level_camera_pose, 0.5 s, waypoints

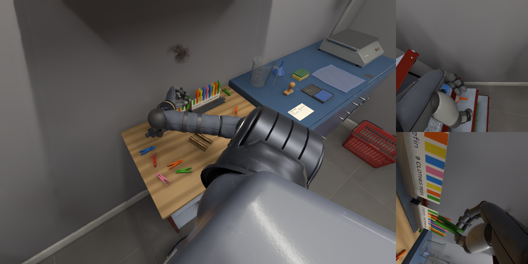R -46 489 576, 78 32 54, -55 -4 83, 8, tips 15 37 123, 23 60 125, 6 60 124, -10 42 56, -22 42 51. L -610 453 -108, 0 100 0, 93 0 -35, 36, tips 15 -21 124, 24 -72 125, 6 -73 125, -10 -40 66, -21 -39 60. Base. Head -58 52. Camera 664, 0 79 62, 100 0 0
R489622394578532554445496583008t500500500i500500500m500500500r500500500l500500500 L348613223500600500593500465036t500500500i500500500m500500500r500500500l500500500 B500500500 E500500

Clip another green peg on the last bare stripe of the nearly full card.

R485622409582507557444495582000t503523490i498487495m500490496r500500501 Lt500501500
